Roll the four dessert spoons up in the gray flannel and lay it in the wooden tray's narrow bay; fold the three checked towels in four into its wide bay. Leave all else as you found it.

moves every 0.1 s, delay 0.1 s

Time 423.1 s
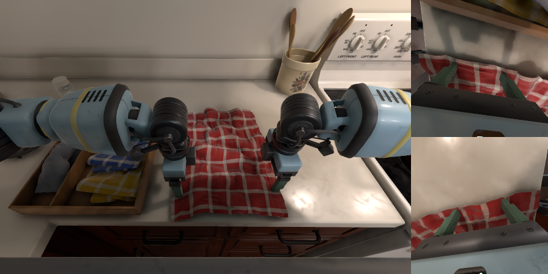C549 R544612317500600500500500400091e614546287 L480612314500600500499500600091e404550301 E500549

R499477504500500500486 L500478505500500501486
R498483513 L500484513
R498493521499500500485 L502492522500500500485
R497497525 L502497528
R497498526500500500485 L502498530500501500485
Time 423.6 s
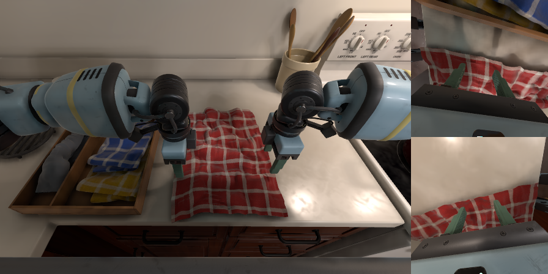C549 R543605325500600500500500400062e611543290 L480605323499600500499500600062e407547302 E500549

R497499527 L502499530
R497499526501499500492 L502499528500500500492
R498499520 L502499522
R499499514500500501500e494496504 L501499516
R499500507 L501500508
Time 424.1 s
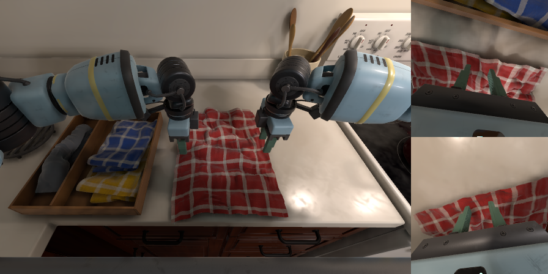C549 R542604337500600500501500400040e605542294 L481604336499600500500500600040e412546304 E500549

hold
R500500500 L500500500
hold
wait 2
R500504500 L500504499
R499508499 L500507497
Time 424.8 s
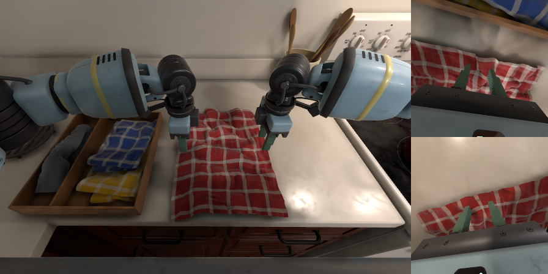C549 R541604338499600500501500400040e605542294 L481604337499600500500500600040e412546304 E500549

R499512499 L500511495
R499514499 L500514495
R499516499 L500517497
R500516500 L500517498
R500513500 L500513499
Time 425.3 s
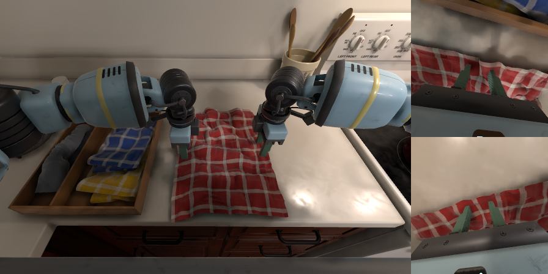C549 R541612337499600500501500400040e605546294 L481612335499600500500500600040e412551303 E500549

R500509500 L500509500
R500505500
L500502500
hold
hold
R500502500
hold
R500503500 L500503500
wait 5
R500502500500500500496 L500503500500500500496
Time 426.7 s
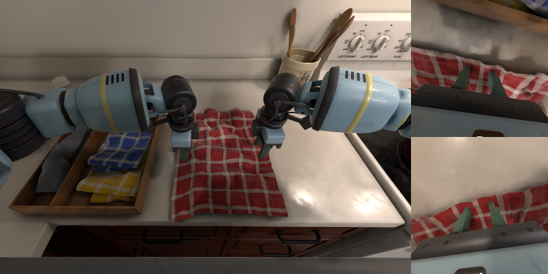C549 R541614338500600500501500400040e604547295 L481614335499600500500500600040e412552304 E500549

R500502501 L500503501
R501502502500500500496 L499503502500500500496
R501503502
R500503502500500500496 L499503502500500500496
hold
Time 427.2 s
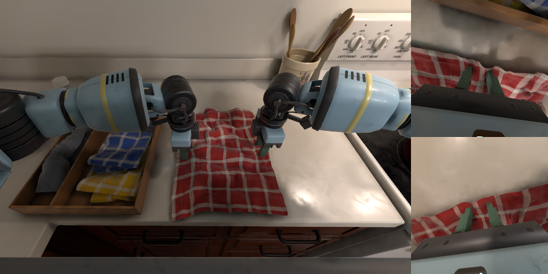C549 R541614338500600501501501400028e604547295 L481614335499600500500500600029e412552304 E500549

R501503502500500500496 L499503502500500500496
L499503503
R501503502500500500496 L499504503500500500496
hold
R500503502500500500496 L500503502500500500495
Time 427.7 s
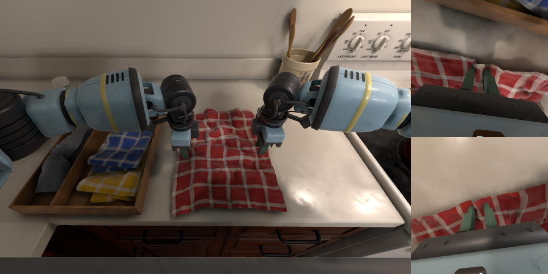C549 R541614339500600501501501400020e604547295 L481614336499600500500500600021e412552304 E500549

R500503503 L500503503
R501503503500500500496 L499503503500500500496
L499503503
R501503502500500500497 L499503502500500500497
L500503502
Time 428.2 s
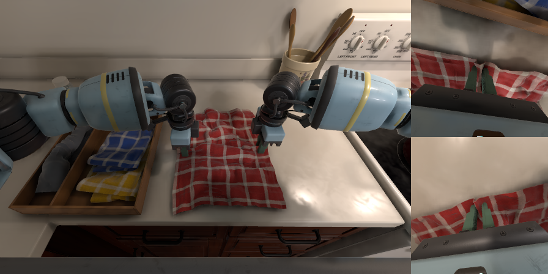C549 R541614340500600501501501400009e604547295 L481614337499600500500500600009e412552304 E500549

R500503502499500500497 L500504502500500500497
R500503502 L499503502
R500503502500500500495 L499503502
R501503502 L499503503
R501503502
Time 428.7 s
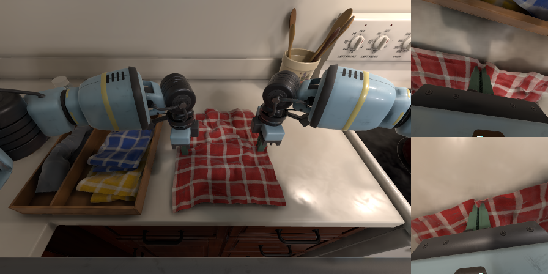C549 R541614340500600500501500400002e603548296 L481614338500600501500499600003e412552304 E500549

L500504502
hold
R500503501
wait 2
R500496501 L499497501
R501488501 L499489501499499500500
R501477502501500500500 L500477502500499499500
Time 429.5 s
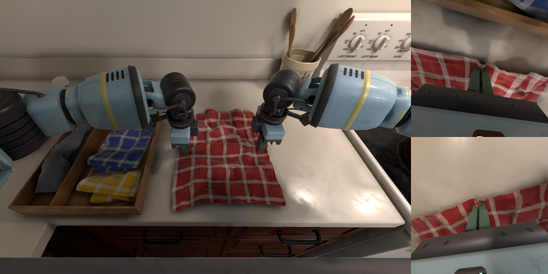C549 R542612340500600500500500400002e604546295 L480612337499600500500500600003e412551303 E500549

R501470501502500499500 L500470502502500499500
R500468502503500499500 L500468504503500500500
R501469504504500500500 L500468506504500500500
R501469506504500500500 L500469507504500500500
R501468505504500500500 L500469507504500500500
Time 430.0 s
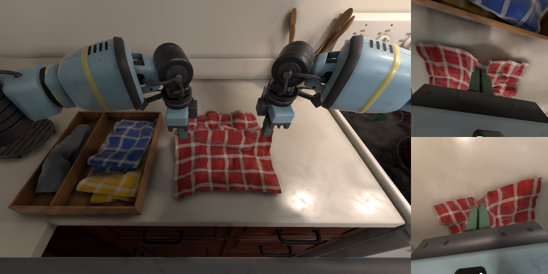C549 R542597342500600506500506400002e605540294 L480597340500600505499495600003e411544304 E500549

R500468505504500500500 L500468507504500500500
R501469505505500500500 L500469506505500500500
R501469505505500500500e500481497 L501469506505500501500
R501469505505500500500e500482497 L501468507504500501500
R501468505504500500500 L500468507504500500500
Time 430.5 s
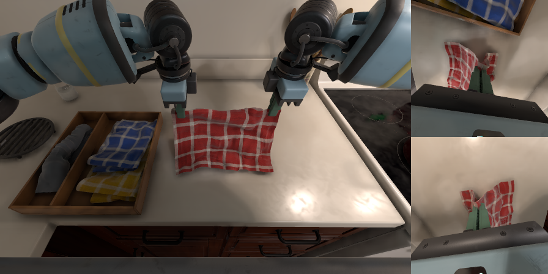C549 R542577345500599515500515401002e605530293 L481577344500599514499486599003e412533303 E500549

R501469505504500500500 L500469507505500500500
R500468505505500500500 L500468507505500500500
R500470505505500500500 L501470506504500500500
R501475504504500500500 L501475505504500500500
R501483503503500500500 L500483504503500500500
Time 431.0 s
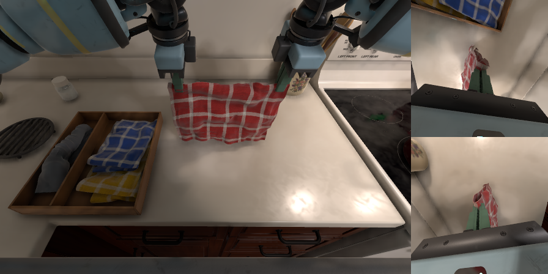C549 R543561348500597523500523403002e605524292 L481561347500598522499478598003e414525302 E500549

R500492502 L500492502
R500497501 L500497501
hold
hold
hold
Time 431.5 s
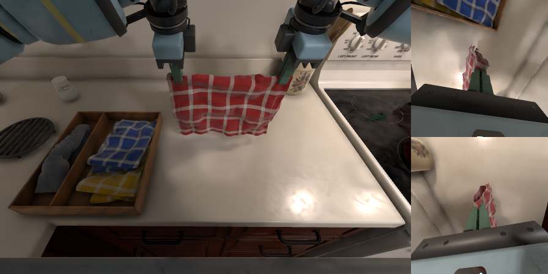C549 R543558348500597524500524403002e604522291 L481558348500597524499476597003e414523302 E500549

hold
hold
hold
R500501500 L500501500
R500506499 L500506499
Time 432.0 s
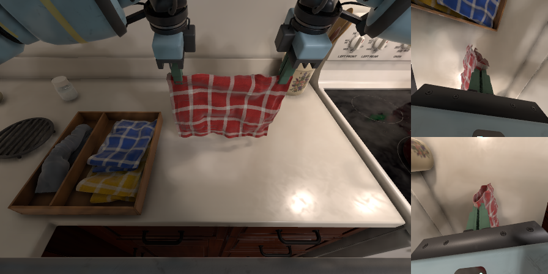C549 R543558348500597524500524403002e604522291 L481558348500597524499476597003e414523302 E500549

R500513499 L500513499
R501520498 L500520498
R501524496 L499524496
R500524491499500500500 L500524491499500500500e494508500
R500522487498500500500 L500522487498500500500
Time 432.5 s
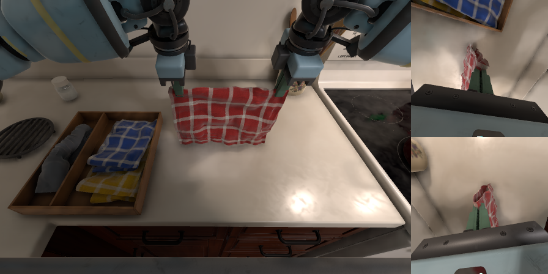C549 R543569346500597524500524403002e607527291 L481569346500597523499477597003e412528302 E500549

R501521483497500500500 L500521483497500500500
R500520480497500500500 L500520480497500500500
R500519479497500500500e506503496 L500519479497500500500
R500519480497500500500e506504496 L499519480497500500500
R500519480497500500500 L499519480497500500500
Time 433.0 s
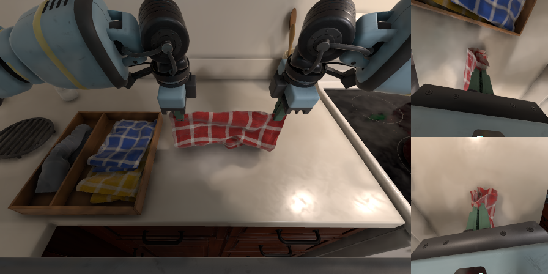C549 R543580335500598518500518402002e611531289 L481580335500598518499482598003e408533302 E500549

R500519480497500500500 L500520480496500500500
R501519480496500500500 L500520480496500500500
R501519480496500500500 L500519480497500500500
R500520480497500500500 L500518480497500500500
R500520480497500500500 L500519480497500500500
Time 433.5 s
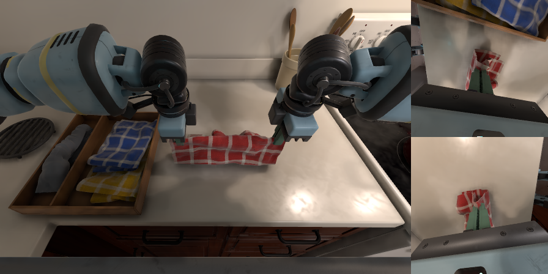C549 R543591324500599512500512401002e614536287 L481591324500599512499488599003e406539302 E500549

R500519480497500500500 L500520480497500500500
R500519480497500500500 L500520480496500500500
R500519480497500500500 L500519480496500500500
R500519480496500500500 L500519480497500500500
R500519479496500500500 L499519480497500500500
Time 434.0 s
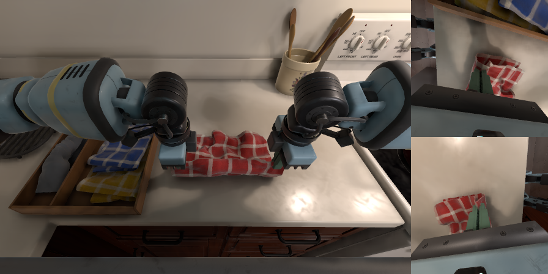C549 R543602313500600506500506400002e616542286 L481602313500600506499494600003e405546301 E500549

R500519479497500500500e503506498 L499519479497500500500
R501519480497500500500 L500519480497500500500
R501518481497500500500 L500519480497500500500
R500515484497500500500 L500514484497500500500e501506499
R500511489 L500510489
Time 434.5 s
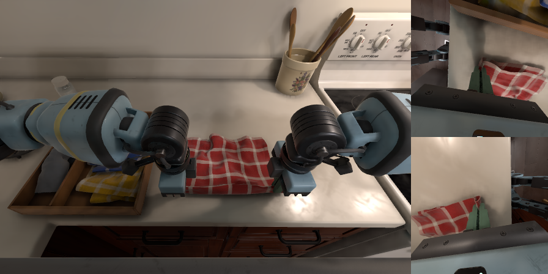C549 R543610303500600501500501400002e618545284 L481611302500600501499499600003e404551301 E500549

R500506494 L500506494499500500500
hold
hold
hold
hold
R500500499500500500510 L500500499500500500507
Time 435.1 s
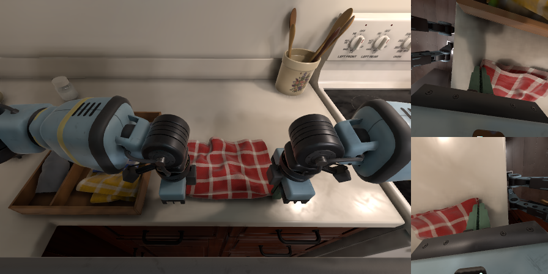C549 R543613301500600500500500400002e618546284 L481613300500600500499500600003e404552301 E500549

R500500497500500500516 L500500498500500500515
R500499497 L500499497
R500498497500500500504 L500498496500500500504
R500495495 L500495495
R500493493 L500492494
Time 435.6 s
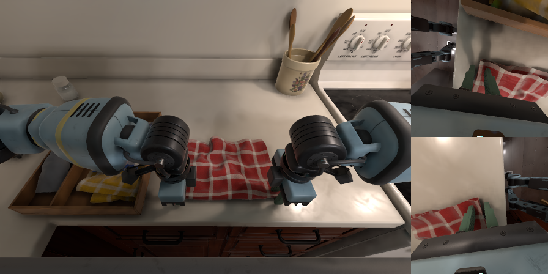C549 R543612299500600500501500400022e619546284 L481612299500600500499500600022e404552301 E500549

R500493492 L500493492
R500496492 L500497491
R500501492 L500501491
R500505492 L500505492
R500508494 L500508494
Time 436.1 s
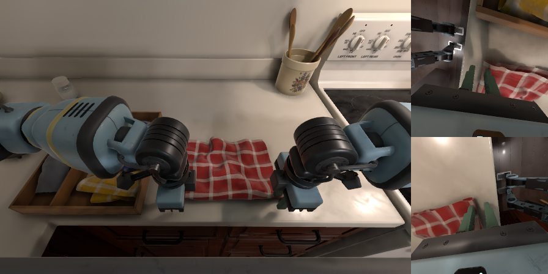C549 R543610295500600501500501400022e619546283 L481610295500600500499500600022e404551301 E500549

R500509496 L500509496
R500508497 L500508498
R500506499 L500506499
R500504500 L500504499
hold
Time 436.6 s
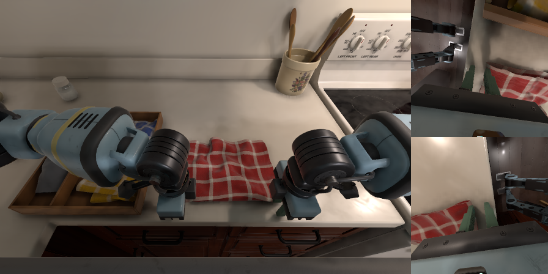C549 R543614293500600501500501400022e619548283 L481614293500600500499500600022e405554301 E500549

hold
hold
R500493501499499500500 L500493501500499500500
R500483502499497500504 L500483503499497500504
R501476504500494500500 L499475508500494500500
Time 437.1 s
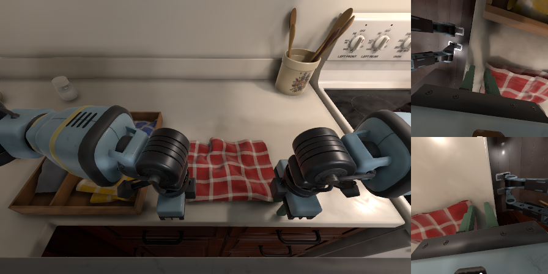C549 R543612293500600500502500400022e619548283 L481612293500600500498500600022e405553301 E500549

R504475504500490500508e502483497 L498474514500490500509
R506480505500486500500 L498477521500486500500
R507487505500483500504 L497482526500483500514
R508491506499482500500 L496486528500482500500e497488499
R508491506499481500504 L496486528500481500504
